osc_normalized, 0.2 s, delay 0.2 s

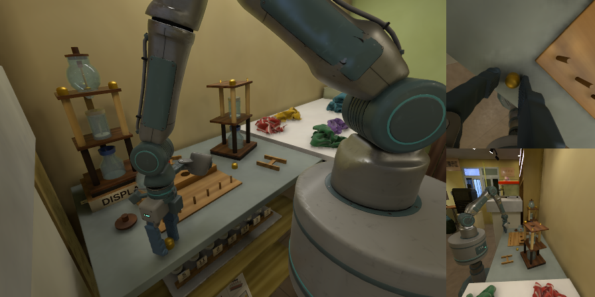R 211 437 19, 0 0 -100, 76 -65 0, 38. Base. Camera -227 411 453, 87 -27 -41, -32 -95 -6

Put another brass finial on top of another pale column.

[-0.006, 0.003, -0.002, 0.000, 0.000, 0.000, 0.24, 0.000, 0.000, 0.000]
